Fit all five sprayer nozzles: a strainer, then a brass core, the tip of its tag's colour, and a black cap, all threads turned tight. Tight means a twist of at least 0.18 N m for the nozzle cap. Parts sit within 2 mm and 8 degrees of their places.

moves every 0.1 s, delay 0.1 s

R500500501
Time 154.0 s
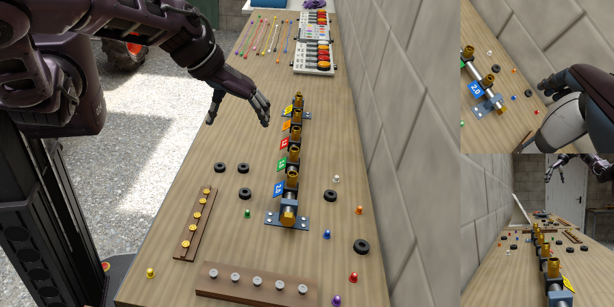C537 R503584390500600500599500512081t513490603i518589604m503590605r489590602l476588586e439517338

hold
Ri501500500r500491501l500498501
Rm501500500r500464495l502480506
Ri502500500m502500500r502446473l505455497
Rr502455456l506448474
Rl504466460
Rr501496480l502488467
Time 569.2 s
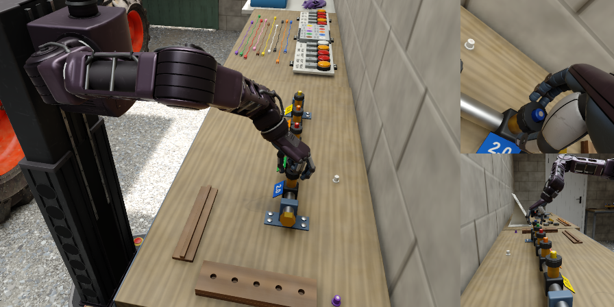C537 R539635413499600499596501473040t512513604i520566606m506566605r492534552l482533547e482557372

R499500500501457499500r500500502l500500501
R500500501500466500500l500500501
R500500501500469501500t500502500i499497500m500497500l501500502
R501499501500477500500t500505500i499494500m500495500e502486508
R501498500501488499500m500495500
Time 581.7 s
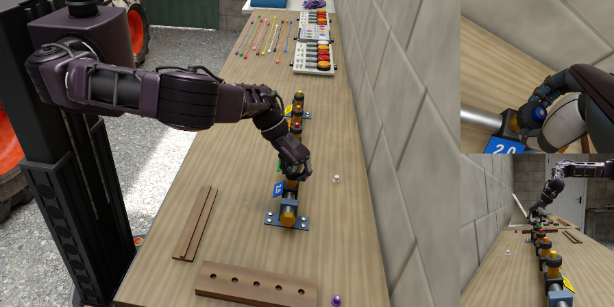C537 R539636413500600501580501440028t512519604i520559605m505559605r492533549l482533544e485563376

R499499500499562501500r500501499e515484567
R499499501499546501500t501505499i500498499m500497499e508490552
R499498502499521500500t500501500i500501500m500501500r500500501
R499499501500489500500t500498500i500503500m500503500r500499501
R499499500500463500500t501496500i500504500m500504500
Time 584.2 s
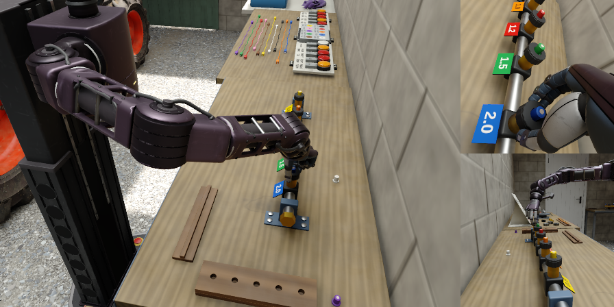C537 R539636413500600500555500584031t513517604i520561605m505560605r492534555l482532550e474572360

R499500501t500502500i499500500m500498499
Rt500507499i500499500m500495499r500500499l500501499
Rt501512497i499497499m500494498r500500497l501500498
Rt501512497i500495499m500494498
R499500501500504500500t501512497i499494499m500493498l501500498
R500500501500515500500r500500498l501500498
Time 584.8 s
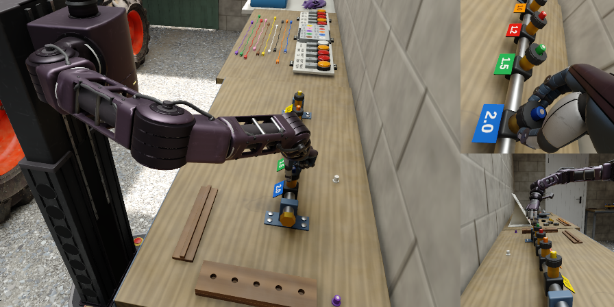C537 R539636413500600500554500584028t513519604i520560605m506560605r492534553l483532548e474573360

R499499501499524499500r500500498e501468503
R499499501499528499500r500500498l500500498
R499500501500529500500e504468510
R498500502500532501500r500500498l500500498e501494502
R499500502500533501500e498513495
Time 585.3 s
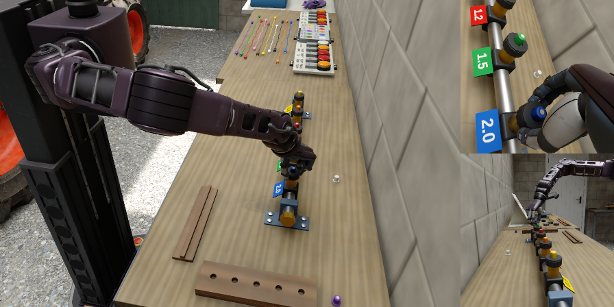C537 R539636413500600499583500555028t513519604i520559605m506560605r492533551l482533545e475560362

R500500501500534500500
R500500501500541499500t502511498i500495499m499492498r500501498l500501499
R500500501500551499500
R500499501500559499500e520505528
R499500501500561500500e526493542
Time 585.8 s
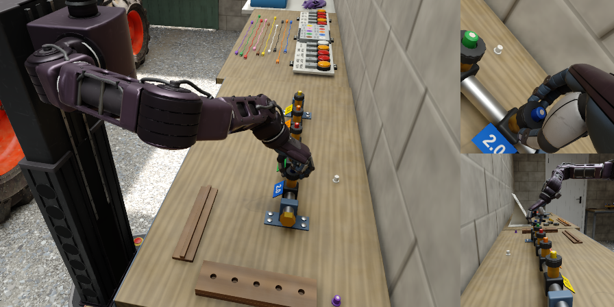C537 R539636413500600500599500487028t512519604i520559605m505559605r492534548l482533543e477566363

R499500502499561501500e527479554
R499500501499561501500e524474562
R499500501499561500500e519478564
R499500500499562500500m500494498r500501499l500501500e514484566
R499499501499546500500t501506499i500498499m500497499e508490551
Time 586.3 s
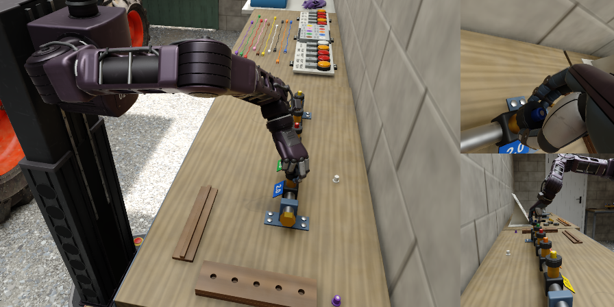C537 R539636413500600500539500408028t512519604i520559605m505559605r492534548l482534543e489558388

R499499502500520500500t499500500i500501500m500501500r500499500l500499500
R499499501500489500500t500498500i500503500m500502500r500499501l500499500
R499500500500463500500t500495500i500504500m500504500
R499500500500447500500i500504500m500504500e490489462
R498500501501442501500t500497500e487502446
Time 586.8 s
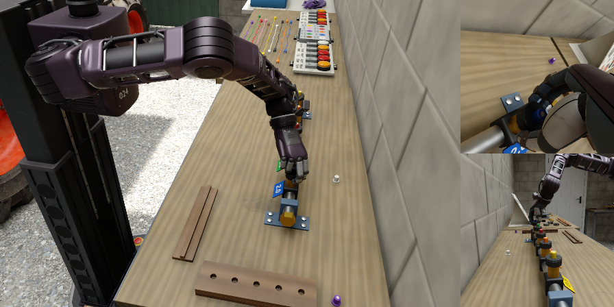C537 R539636413500600499541499409035t512515604i520562605m505562605r492534548l482533543e490553398

R499499501501442500500t500499500i500502500m500502500r500500502l500500501e483515437
R499499501501441500500r500501504l501500504e479520438
R499499501500441499500r500500504l500500503e476519445
R499499501500441499500t501500500l500500503
R500499501500448499500r500500502
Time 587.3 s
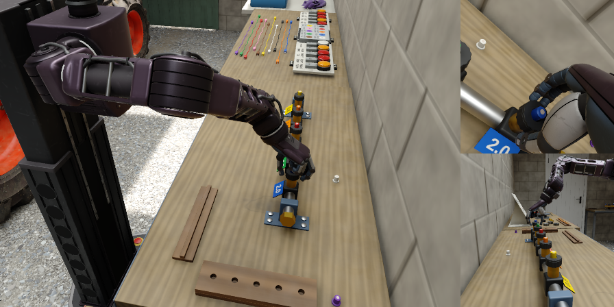C537 R539636413500600499599500486039t512514604i520565605m505565606r492534552l482533546e481558371

R500499501501458500500
R500500501501466501500r500500503l501500503
R499499501501470501500
R500499501500473499500l500500501e500495502
R501498501500475498500l500500501
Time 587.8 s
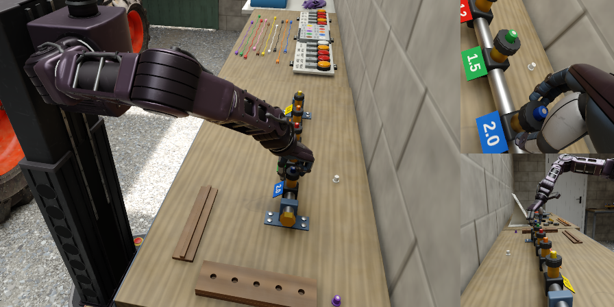C537 R539636413499600500586501550039t513514604i520565605m505565606r492534555l482533550e477554366

R500500501500476499500e493539480
R499499500500475500500
R499500500500476500500t500503500i499497500m500496500e495540489
R499499502500482500500t500505500i499495500m500495500
R499500502500490500500m500495500
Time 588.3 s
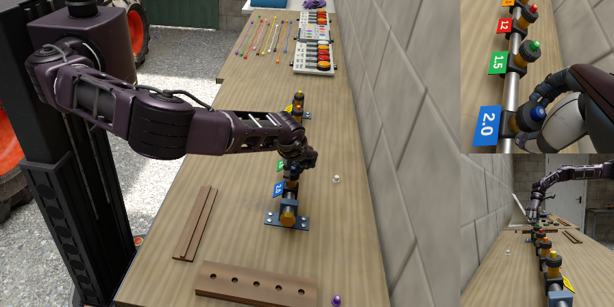C537 R539636413500600500559500581036t513515604i520563605m505563606r492534556l482533550e474568360

R499499501500496500500t500504500i500496500m500495500
Rt500499500i500496500m500495500
R499500501499508500500t500499500i500501500m500499500
R499500501499519500500t500504500i500498500m500498499r500500499l500500499e500478501
R499500501499527500500t500510498i500497499m500496498r500500497l500500498
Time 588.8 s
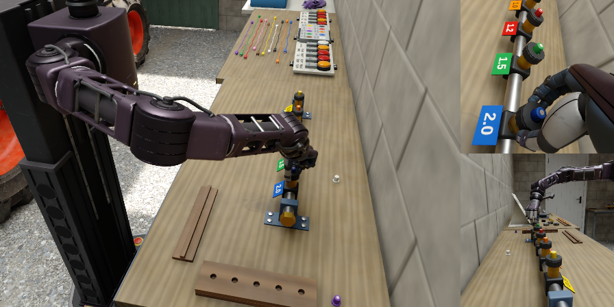C537 R539636413500600500560501580031t513516604i520560605m505559606r492534556l482533550e474571360

R499499501500529500500t501513498i500495499m500494498
R498500501500530500500t501511498i499495499m500493498l501500498e502480506
R498500502500532500500t502511498i499494499m500492498r499500498l501500498e499503498
R499499501500534500500r499500498e498519494
R500499501500537499500r500500498l500500498
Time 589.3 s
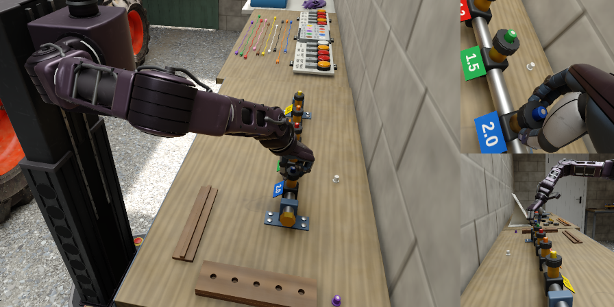C537 R539636413499600499591501540028t511519604i520559605m505559606r492534552l483533547e475560362

R500499501500546499500r500500498l500500498
R499499502500555499500e517509522
R499499502500561500500r500500498l500500498e523501534
R499500502500561500500e527486548
R499500502499562501500e526475559
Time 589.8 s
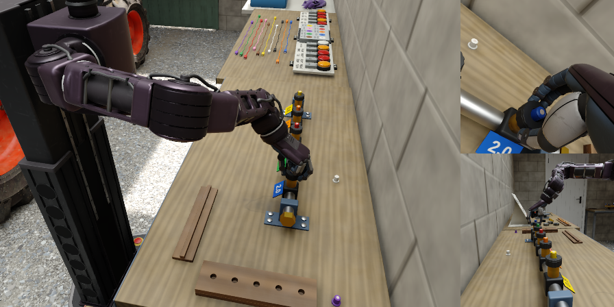C537 R539636413500600501591500458028t512519604i520559605m505559606r492534549l482533545e481566368

R499499501499561501500t502512498r500501499l500501499e523475565
R499500501499561501500e517482565
R499499501499556500500t502509498i499496499m500495498e511487561
R499499502499534500500t501503500i500499500m500499500r500499500l500499500
R499499502500507500500t500499500i500502500m500502500
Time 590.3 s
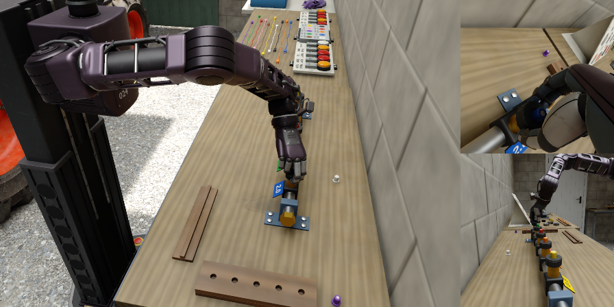C537 R539636413500600500515500401028t512518605i520559605m505558606r492535548l482534544e491557397

R499499501500476500500t500497500i500504500m500503500e496487491
R499500500500454501500t501495500i500506500m500506500r500500501l500500501e491482473
R498500501500443501500t501495500m500506500r500500503l501500503e488494452
R498499502501441501500t500498500i500502500e485509439
R499499501501442500500m500501499r500501504l501500504e480520434
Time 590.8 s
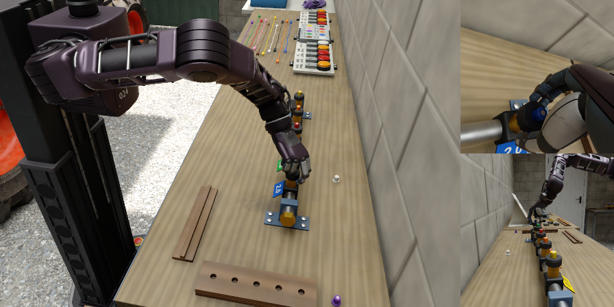C537 R539636413499600499566500425040t513513605i520565605m505565606r492534550l482533545e489552391

R500499500501441499500t500501500r500501503l500500503e477519441
R499500500501441499500r500500503e476518450
R499499501500444500500
R499499501500454500500r500500502l500500501
R500499501500463500500l500500501
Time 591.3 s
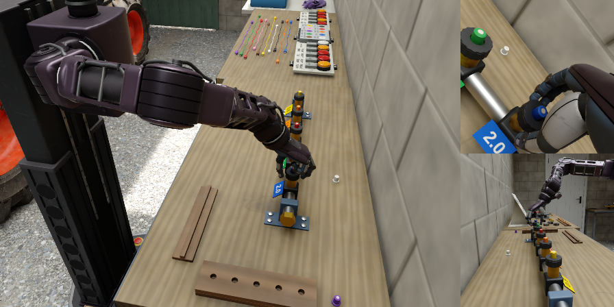C537 R539636413499600499599501514039t512513605i520565605m505565605r492534554l482533549e478559366

R499501501501469500500
R500500501501471500500
R501499500500474499500e500500500
R502498501500476499500
R499499501500476500500e492540480
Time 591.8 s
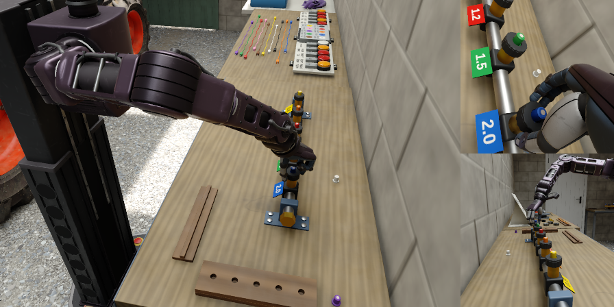C537 R539636413500600499580500561039t512513605i520565605m505565605r492534555l482533550e477555365

R499499500500476500500e493544484
R499500500500478500500t500505500i500495500m500495500
R499500501500486500500
R499499502500493500500t500505500i500495500
R499499502500497500500t500505500i500495500m500495500
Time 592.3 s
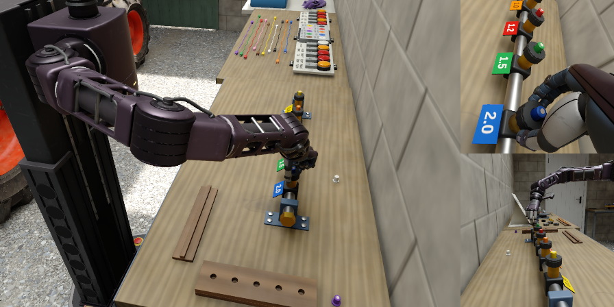C537 R539636413500600500556500583032t513517605i520561605m505561605r492534555l482533550e474571360

R499500501500501500500t500500499i500495500
R499500501499512500500t500502499i500499500m501500500
R499500501499523500500t501507498i500498499m500499499r500500499e500472502
R499500501499528499500t501512498i499496499m500497499r500500497l500500498
R499499501500529500500t502513497i499494498m499494498l501500498e503468509
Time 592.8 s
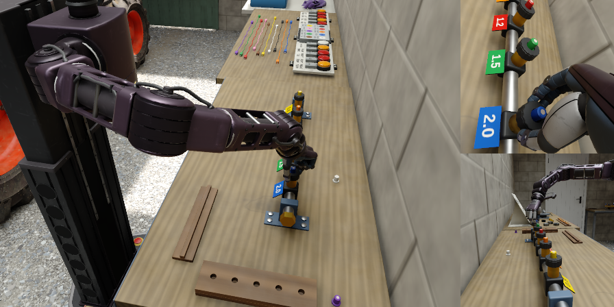C537 R539636413500600499570501571029t512518604i520559605m506560605r492534555l482533550e475567360

R498500502500530500500t502512498e501490503
R499500502500532500500r499500498l501501498e498513495
R500499501500534499500r499500498
R500499500500539500500i499494499r500500498l500500498
R500499501500548500500
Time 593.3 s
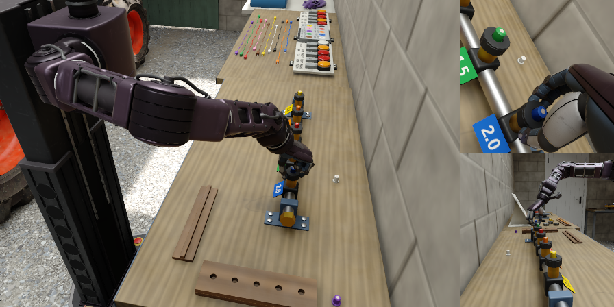C537 R539636413500600499597500526027t512520604i520559605m505560605r491534551l482534547e475564361

R500499501500557499500i499493499r500500498l500500498e519506526
R500499502500560499500e524495538
R500500501500561500500e527481552
R499500501499562500500r500501498l500501498e525474561
R499500501499561500500e520476564
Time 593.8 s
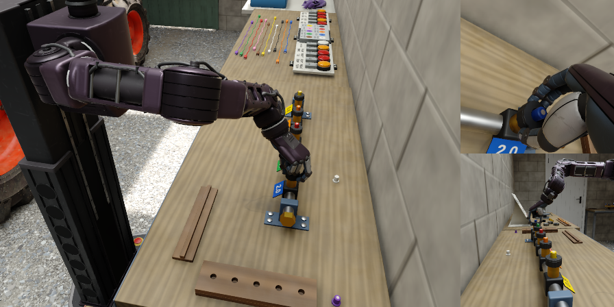C537 R539636413500600501576501435027t512519604i520559605m505559605r492534549l482534545e484564375

R499500500499561500500e515484564
R499499500499550500500t501507499i499497499m500497499e509490554
R500499501t500501500i500499500m500500501r500499501l500499501
R499499501500506500500t500498500i500502500m500502500
Rt500496500i500504500m500504500
